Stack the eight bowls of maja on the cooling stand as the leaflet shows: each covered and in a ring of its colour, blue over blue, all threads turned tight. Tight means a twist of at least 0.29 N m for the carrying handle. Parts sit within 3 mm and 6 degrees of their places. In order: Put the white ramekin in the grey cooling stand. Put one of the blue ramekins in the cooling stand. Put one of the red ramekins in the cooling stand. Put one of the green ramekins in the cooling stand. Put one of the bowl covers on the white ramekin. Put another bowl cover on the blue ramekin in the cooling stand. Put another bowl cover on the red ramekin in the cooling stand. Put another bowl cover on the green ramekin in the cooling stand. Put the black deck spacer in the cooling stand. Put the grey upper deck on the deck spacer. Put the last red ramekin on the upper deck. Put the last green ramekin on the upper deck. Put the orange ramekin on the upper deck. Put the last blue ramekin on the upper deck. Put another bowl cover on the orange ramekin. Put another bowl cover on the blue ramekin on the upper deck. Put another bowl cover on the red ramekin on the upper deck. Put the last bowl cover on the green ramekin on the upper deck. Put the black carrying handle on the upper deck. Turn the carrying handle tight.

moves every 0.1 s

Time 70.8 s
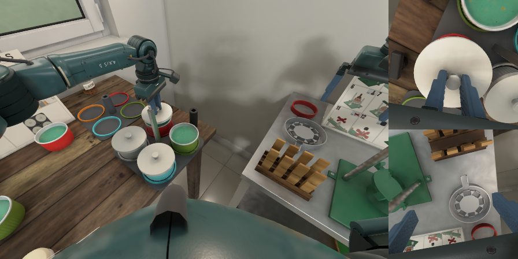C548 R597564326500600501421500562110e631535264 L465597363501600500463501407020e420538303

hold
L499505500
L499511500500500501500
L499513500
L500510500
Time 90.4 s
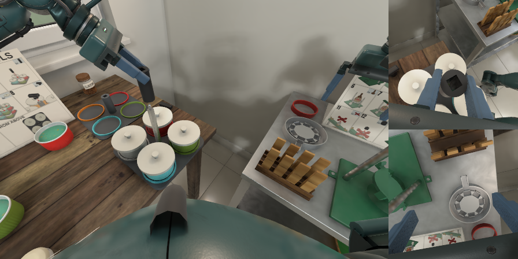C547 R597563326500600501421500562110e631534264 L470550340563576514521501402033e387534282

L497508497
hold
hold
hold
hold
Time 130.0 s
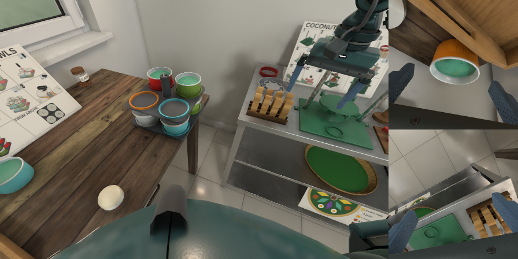C548 R578564337499600500421499561110e624533281 L284599253445583492514500401110e369540206

L466514487500500505500
L482515495500500503500
L494510500
hold
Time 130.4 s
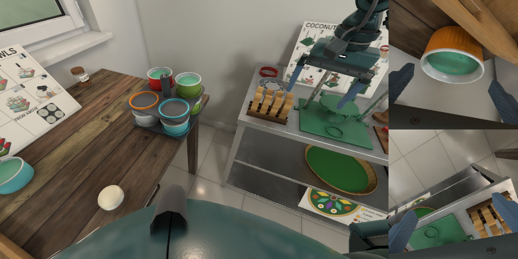C548 R578564337499600500421499562110e624533281 L277604250442581492514500401110e367540212

hold
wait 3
L500501501
L501501501
L501501501
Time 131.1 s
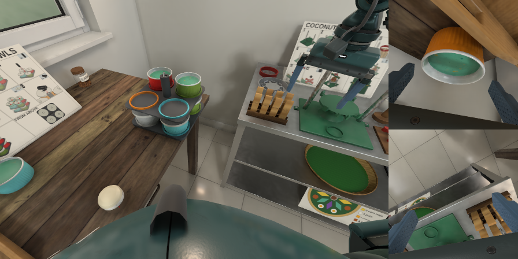C548 R578564337499600500421499562110e624533281 L277604251442581492514500401110e367540212

hold
hold
L496506500
L491512499
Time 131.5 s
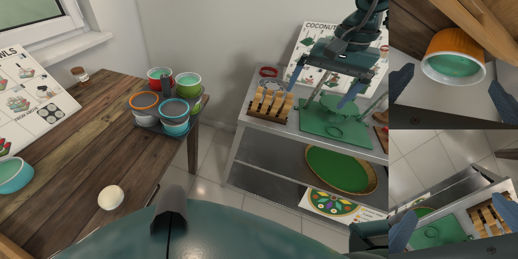C547 R578564337499600500421499561110e623533281 L277605251442581492514501401110e367540213

L487518498
L486519498
L488516498
L491511499500500501500
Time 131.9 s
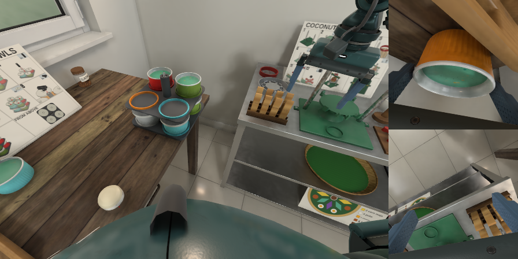C548 R578564337499600500421499561110e624533281 L272612250442581492514500401110e366541223

L495506499
L498502500500500500487
hold
hold
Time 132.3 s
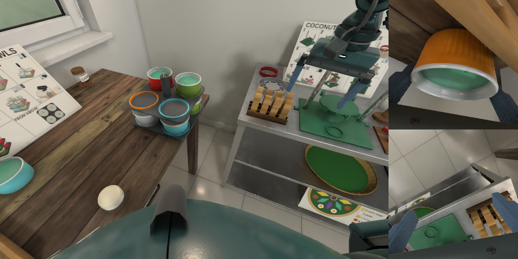C548 R578564337499600500421499561110e624533281 L270614250442581492514501401103e366541225

hold
L500498500
L500488500
L500475500500500500490
L501460500
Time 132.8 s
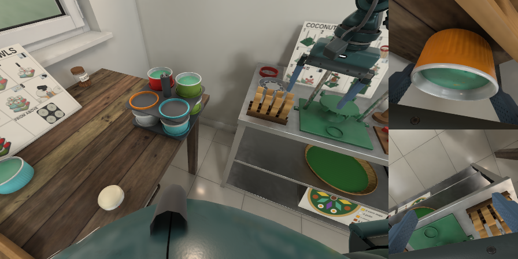C548 R578564337499600500421499562110e624533281 L270609250442581492514500401103e366541223

L503452502501501501500
L511458506501503501500
L521471512500506501500e505503473
L535484521500510500500e507506470
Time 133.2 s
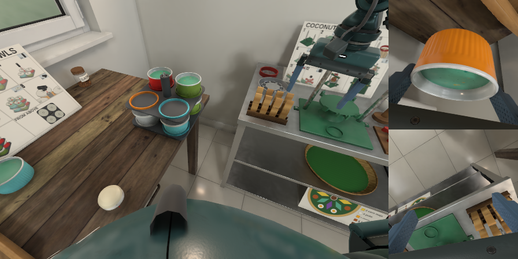C547 R578564337499600500421499562110e624533281 L275594252441581495510501400103e368540212

L546491528500513500500
L552495531500514500500
L554496532500515500500
L554496532500515500500
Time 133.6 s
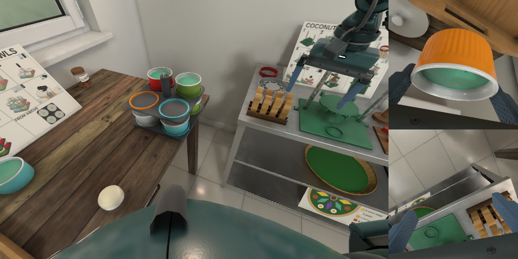C548 R578564337499600500421499561110e624533281 L292591262441580504493500400103e371541200

L554496532500515500500e505501488
L554496532500515499500e504503491
L555496532500515499500e502503496
L556496532500515499500
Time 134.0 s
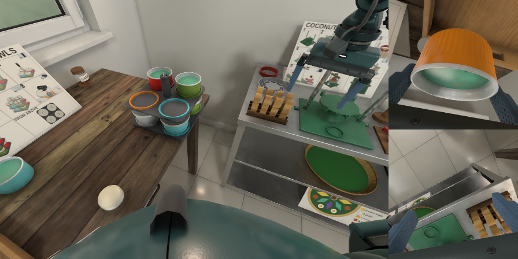C548 R578564337499600500421499562110e624533281 L316589277443580518470500405103e373541196

L556497532500515500500
L556497532500515500500
L555496532500515499500e495500513
L555496533500515499500e494503515
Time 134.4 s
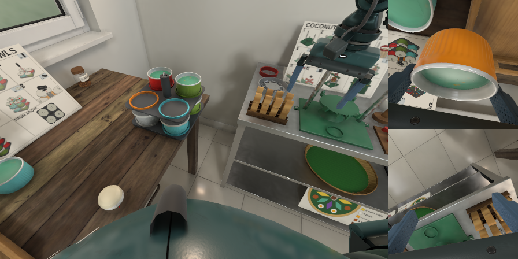C548 R578564337499600500421499562110e624533281 L339587290448580529451500413103e371540199

L555496534500515499500
L554496534500515500500
L553496534500515500500
L552495535500515500500
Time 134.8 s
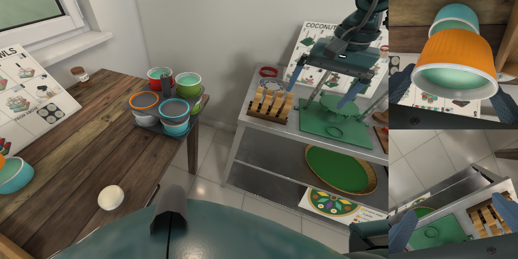C548 R578564337499600500421499561110e624533281 L361586304455580539433500425103e368540210

L551495537500515500500
L550495538500515500500
L550495538500515499500
L549494539500515499500
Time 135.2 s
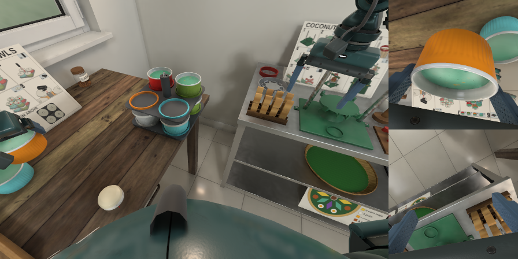C548 R578564337499600500421499562110e624533281 L379585318463580547421499439103e366538228

L548495540501515500500
Re500500499 L547494541501514500500e507493550
L547495541500514500500e510492550
L547493541500515500500e514493549
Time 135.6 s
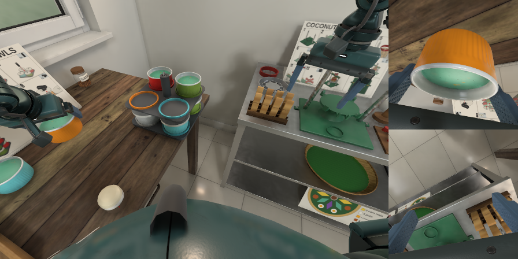C548 R578564337499600500421499561110e624533281 L401582337476581554409500459103e368536249

L548495540500515500500e517495547
L547495539501515500500e519495543
L547494540501515500500
L546494540500514500500
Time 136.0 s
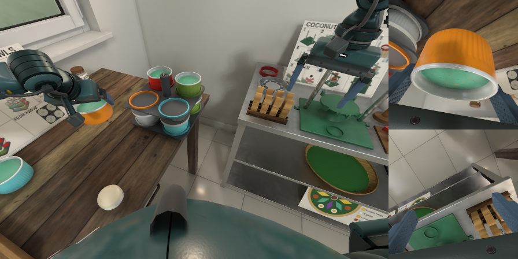C548 R578563337499600500421499562110e624533281 L421580354488581558402500480103e376533267

L547494540500514500500
L547494539501515500500
L546494539501515500500
L542495535500513500500
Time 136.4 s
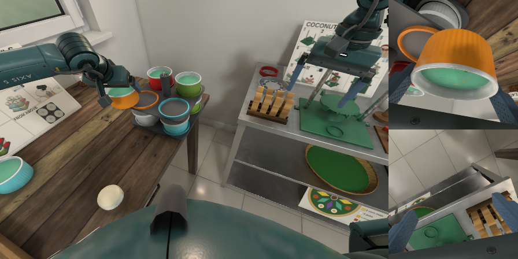C548 R578563337499600500421499562110e624533281 L440579371500581559400499501103e389533284

L536498530500511500500
L524503520501508500500
L512509510
L503508503
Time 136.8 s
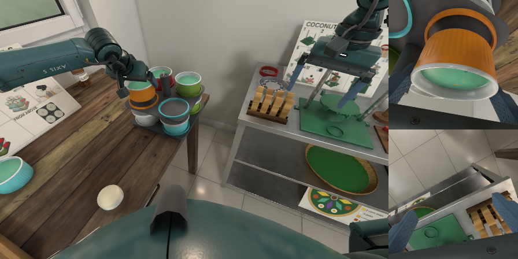C548 R578563337499600500421499561110e623533281 L451580380507581559401499512103e398534291

hold
L499498500
hold
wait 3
L499497499
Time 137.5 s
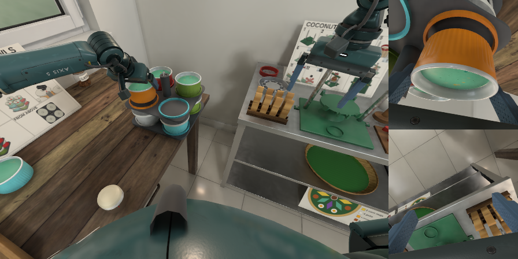C548 R578563337499600500421499561110e624533281 L451582380507581559401499512103e398535292

hold
hold
hold
L500503500500501499500
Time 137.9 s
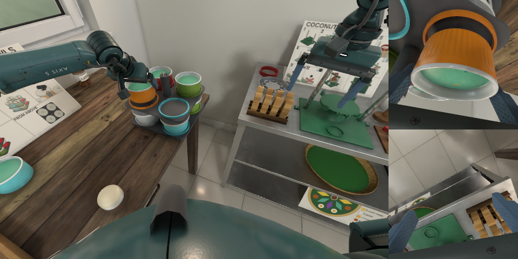C548 R578563337499600500421499562110e624533281 L451581380507581559401499512103e398535291

L500507500
L500509500
L500508499
L500507499
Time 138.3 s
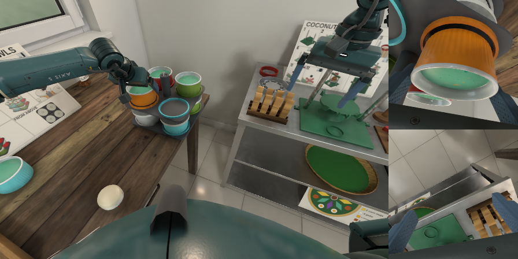C548 R578563337499600500421499562110e624533281 L451585380508581559401500513103e398536291

L500506499
L500503500
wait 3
L500499500
hold
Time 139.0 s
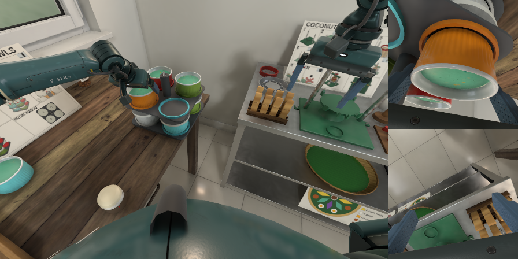C548 R578563337499600500421499561110e624533281 L451586380508581558401500513103e398537292

hold
hold
L500500500500500500510
hold
hold
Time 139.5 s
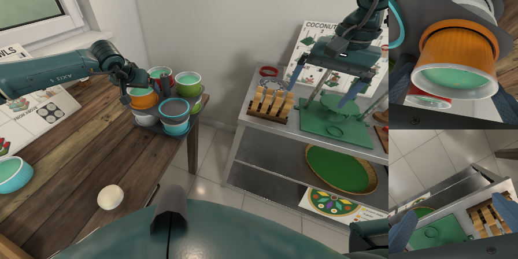C548 R578563337499600500421499562110e624533281 L451586380508581558401501513110e398537292

hold
L500496500
L500487500501500500500
L500473500
L499459499500499500500
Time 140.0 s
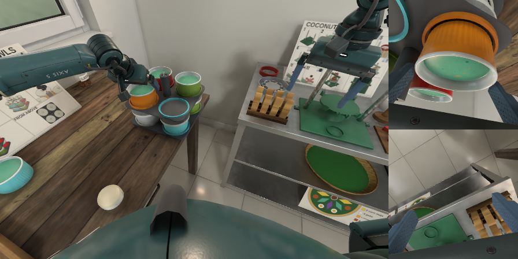C548 R578563337499600500421499562110e624533281 L451583380508580559401500513110e398535291

L492457493498497500500
L476475482496493501500
L461496472493489501500
L454511467491486500500
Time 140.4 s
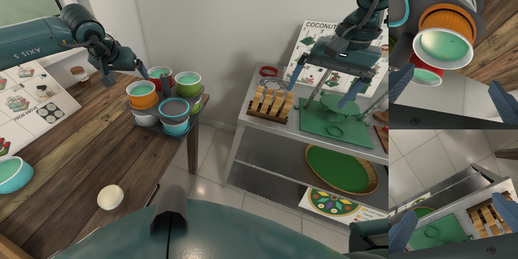C548 R578563337499600500421499561110e623533281 L442570373502583555400500504110e392529287

L454516466491485499500
L454518466491485499500
L454518466491486499500
L455517466491486499500
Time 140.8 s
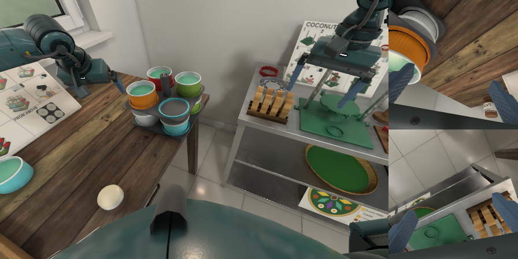C548 R578563337499600500421499561110e624533281 L423577359493589544401501483110e382531276

L455517465491486499500
L455517465492486498500
L455518465492486497500
L455517466492486497500e485502469
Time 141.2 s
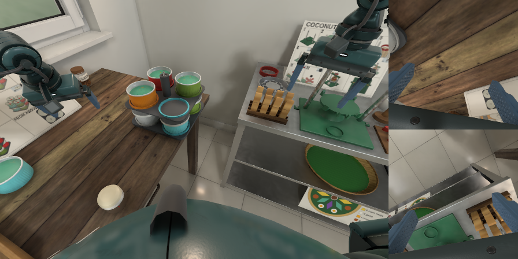C548 R578563337499600500421499561110e624533281 L405584345489594532407501463110e374534263

L457516466492486497500
L457515466492486496500
L456517465492486495500
L456517466493486496500
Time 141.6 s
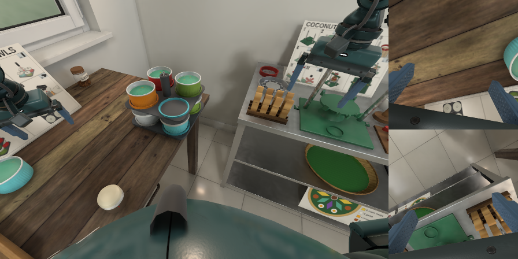C548 R578563337499600500421499562110e624533281 L386590330489598519416501445110e368536249

L457516466493486496500
L457516466493486495500
L458516467494486494500
L459516467494486494500
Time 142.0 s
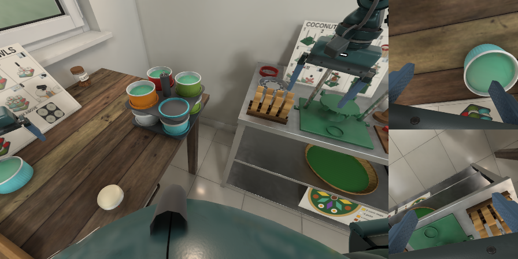C548 R578563337499600500421499561110e624533281 L369597316494600508429501430110e366538238

L463513471495488495500
L472510478496491496500
L483506487497494498500
L492503494
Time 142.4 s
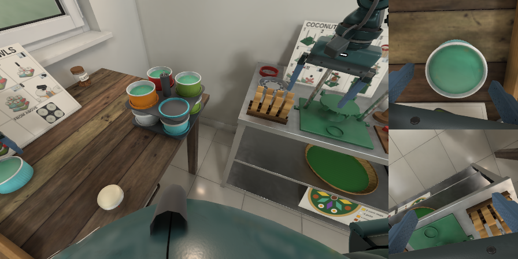C547 R578563337499600500421499562110e624533281 L357602307500600502440501420110e366539232

hold
hold
hold
hold
L500507501
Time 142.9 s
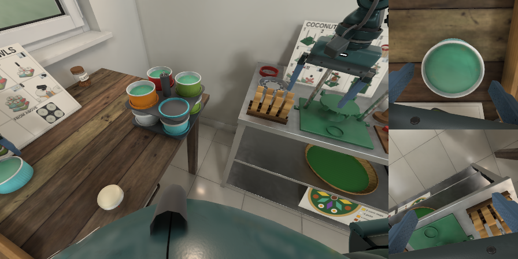C548 R578563337499600500421499562110e624533281 L356602306500600501440501420110e366539232

L499514501500501499500
L499521501
L499523501
L500521500
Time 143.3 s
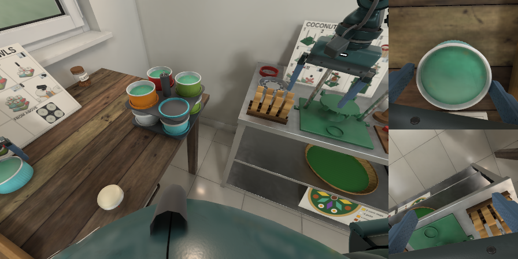C548 R578563337499600500421499561110e624533281 L356610307501600501439501421110e366540234

L500516500
L500508500
L500503500
hold
L500500500500500500487
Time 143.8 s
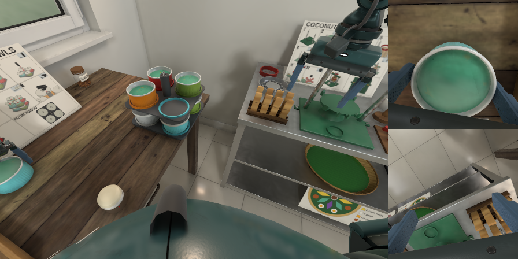C548 R578563337499600500421499561110e623533281 L356614307500600501439501421110e366540235

hold
hold
hold
L501496500
L503490501
